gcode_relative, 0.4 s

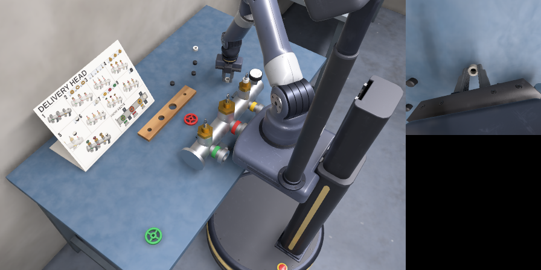R 428 -216 815, 0 0 -100, -90 -43 0, 21. Base. Camera -166 812 2026, 33 -48 -81, -81 -59 2

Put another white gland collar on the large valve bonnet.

G91 G1 X-8.0 Y13.3 Z53.2 A0.0 B0.0 C3.3 S0.0
